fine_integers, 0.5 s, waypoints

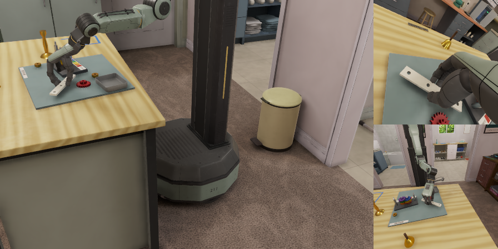R 647 97 785, 3 5 -100, 83 -55 0, 22, tips 20 36 149, 30 77 150, 8 77 150, -14 51 68. Base. Camera 820 1522 1418, -40 -76 -52, -89 45 2
64729,9655,78514,-27386,-14719,-848,2214,1965,3555,14856,3015,7690,14974,782,7666,14989,-1374,5145,6753,0,0,0

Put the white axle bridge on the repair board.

64681,9604,76763,-27465,-14547,-888,715,2065,5755,14156,2952,6604,14620,782,6466,14589,-1372,5148,6745,-8,0,6
